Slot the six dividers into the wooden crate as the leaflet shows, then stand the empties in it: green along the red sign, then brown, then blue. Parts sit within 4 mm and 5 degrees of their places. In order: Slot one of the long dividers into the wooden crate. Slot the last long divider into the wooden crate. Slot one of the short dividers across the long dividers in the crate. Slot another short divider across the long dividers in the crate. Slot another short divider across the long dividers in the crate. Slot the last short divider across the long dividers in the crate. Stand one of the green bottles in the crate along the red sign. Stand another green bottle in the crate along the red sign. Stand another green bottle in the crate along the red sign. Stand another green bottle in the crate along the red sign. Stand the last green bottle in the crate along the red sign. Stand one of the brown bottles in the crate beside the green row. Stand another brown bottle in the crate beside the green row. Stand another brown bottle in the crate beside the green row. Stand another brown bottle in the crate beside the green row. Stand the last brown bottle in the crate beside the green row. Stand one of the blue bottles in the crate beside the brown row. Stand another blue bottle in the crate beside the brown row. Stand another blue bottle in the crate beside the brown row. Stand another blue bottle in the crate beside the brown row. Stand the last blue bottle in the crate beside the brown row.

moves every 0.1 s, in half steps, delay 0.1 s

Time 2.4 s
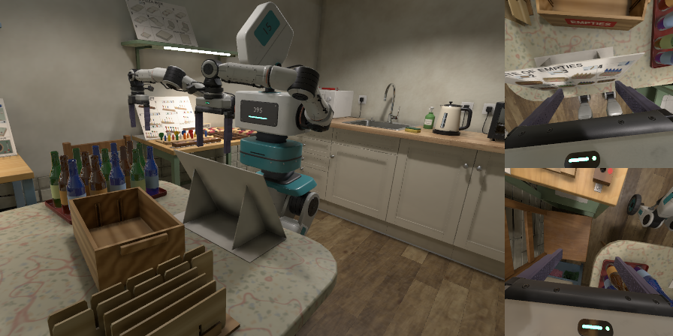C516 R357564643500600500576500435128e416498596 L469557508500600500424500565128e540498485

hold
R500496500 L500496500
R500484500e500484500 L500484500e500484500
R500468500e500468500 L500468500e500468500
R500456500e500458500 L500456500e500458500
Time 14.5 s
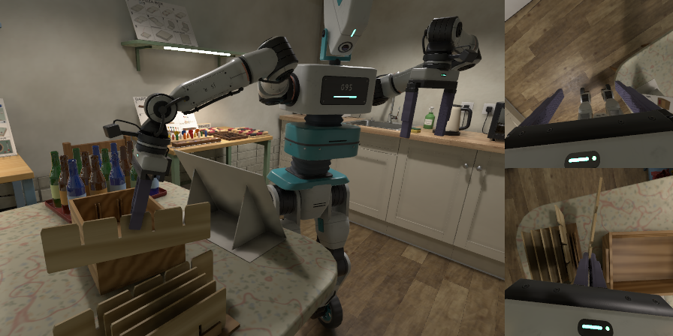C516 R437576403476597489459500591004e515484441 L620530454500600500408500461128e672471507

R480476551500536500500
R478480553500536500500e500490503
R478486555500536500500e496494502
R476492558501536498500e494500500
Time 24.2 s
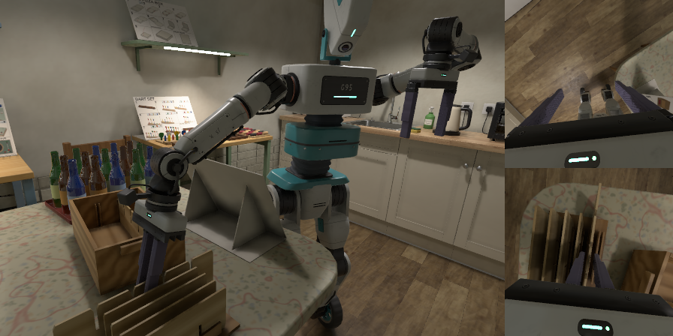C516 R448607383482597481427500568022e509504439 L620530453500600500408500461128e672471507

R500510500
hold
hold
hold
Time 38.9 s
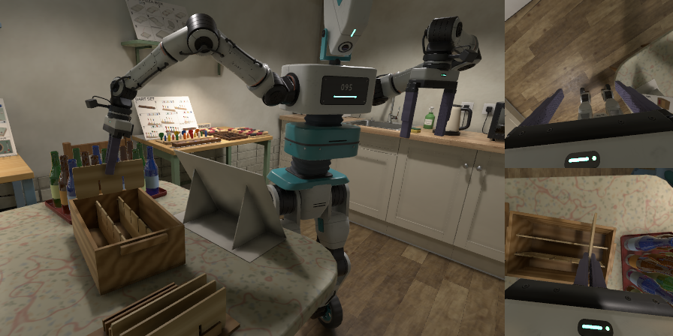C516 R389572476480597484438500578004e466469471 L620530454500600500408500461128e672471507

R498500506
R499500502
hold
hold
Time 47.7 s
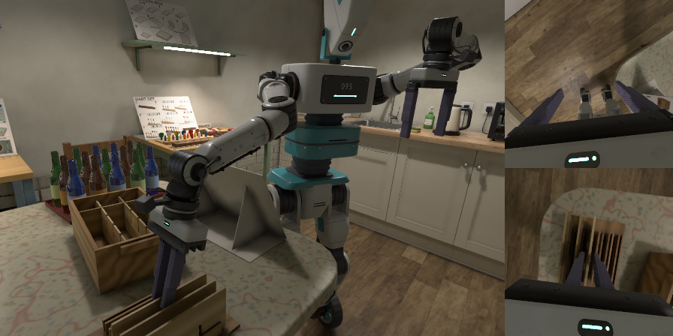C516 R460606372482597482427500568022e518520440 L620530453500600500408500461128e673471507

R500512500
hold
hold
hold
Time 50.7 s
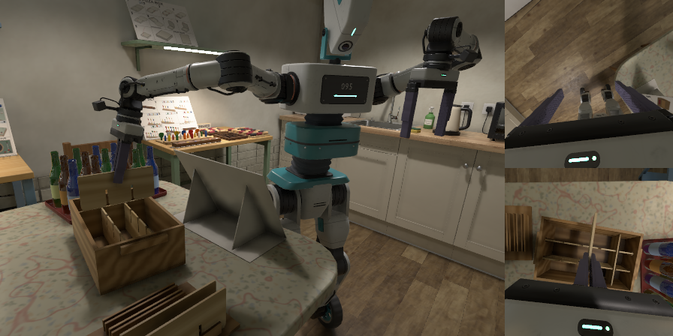C516 R403572458480597483437500578004e485492446 L620530454500600500408500461128e673471507

R485502524
R492502512
hold
hold
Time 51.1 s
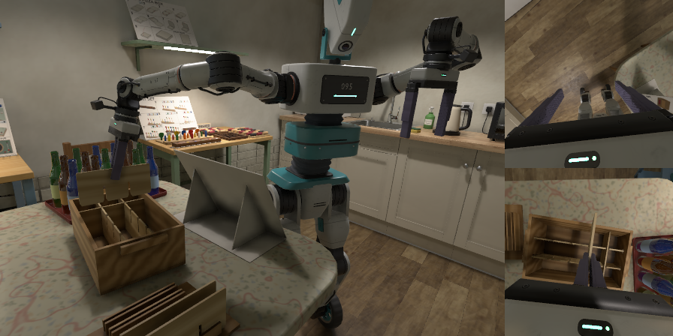C516 R400572463479597484438499578004e483493448 L620530454500600500408500461128e673471507

hold
hold
R500500500498500499500
hold
R500500500
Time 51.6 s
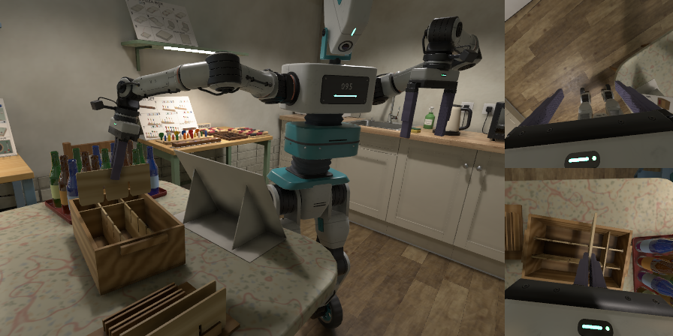C516 R400572463480597484438500578004e482493448 L620530453500600500408500461128e673471507

hold
R500504500
R500518500
R500534500
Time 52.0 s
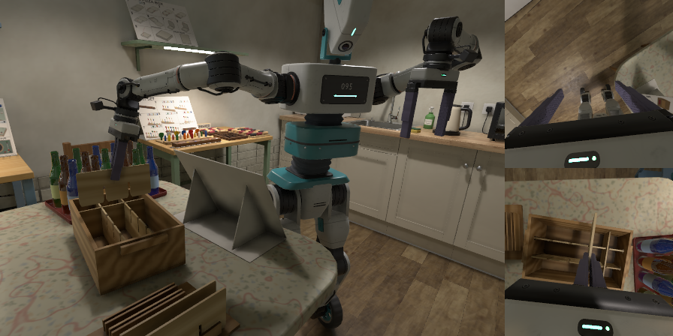C516 R400575463480597484438500578004e482493448 L620530454500600500408500461128e673471507

R500538500
R500534500
R500532500
R500532500
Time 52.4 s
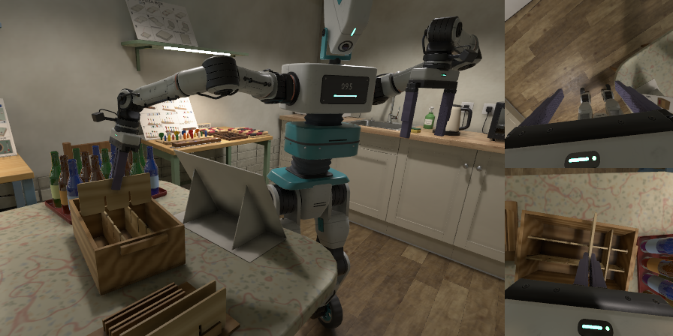C516 R400582463480597484438500578004e481495448 L620530454500600500408500461128e673471507

R500532500
R500536500
R500546500
R500556500
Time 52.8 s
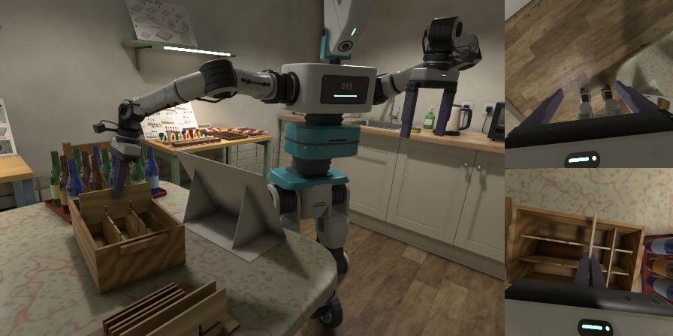C516 R400592463480597484438500578004e479498449 L620530454500600500408500461128e673471507

R500562500
R500562500
R500552500
R500540500
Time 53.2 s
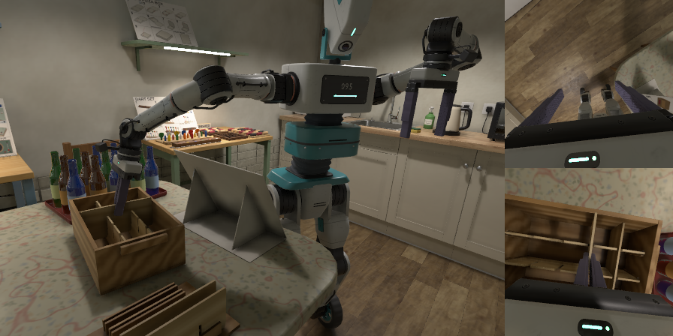C516 R400605463480597484438500578004e475502451 L620530454500600500408500461128e673471507

R501528498
R500520500501500498518
R500512500
hold
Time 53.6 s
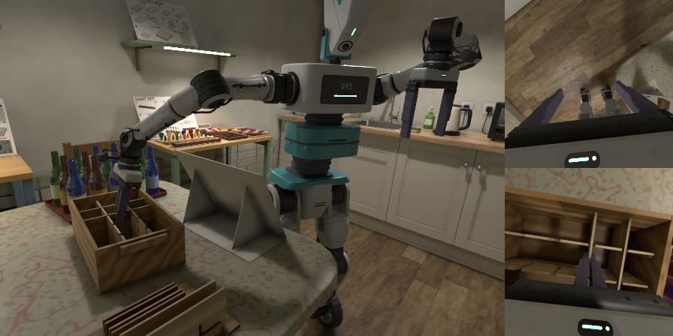C516 R400608463481597484438500578010e473504453 L621530454500600500408500461128e673471507

hold
hold
hold
R502470501
R501438498
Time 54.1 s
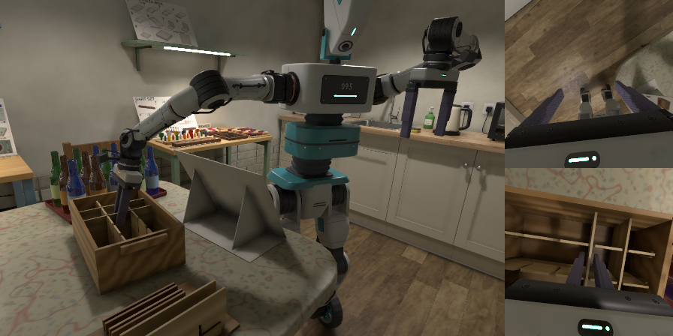C516 R400606463481597484438500578022e474503452 L620530454500600500408500461128e673471507

R512420484499500502500
R523422467
R538450441497498503500
R552482418496496505500
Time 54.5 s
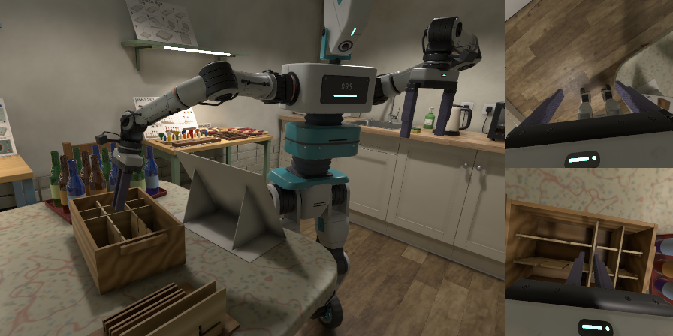C516 R403592458479596484437500578022e485496446 L620530454500600500408500461128e672471507

R559496411495496506500
R560498409495496506500
R560500409496496505500
R560500409496496505500
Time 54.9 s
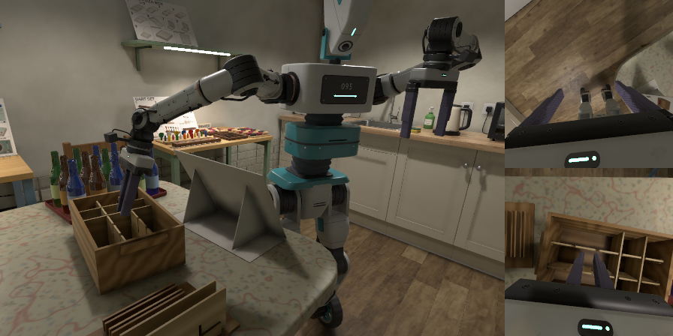C516 R418591436475595479435500576022e502494440 L620530454500600500408500461128e672471507

R560500409496496505500
R557500409496496505500
R557500409495494506500
R559502411493496505500
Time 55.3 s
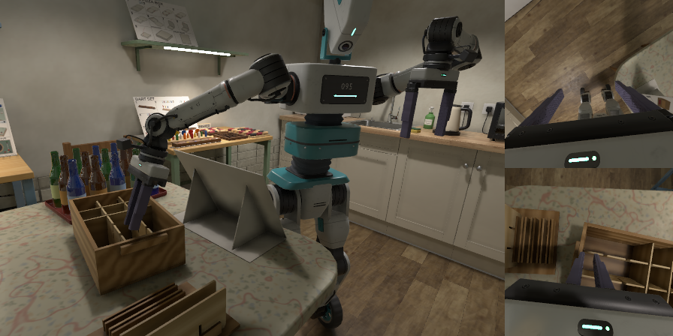C516 R431591416472593475432499574022e517494439 L620530454500600500408500461128e672471507

R560504409495496503500
R560504409496496505500
R559506411495496506500
R559508411493496505500
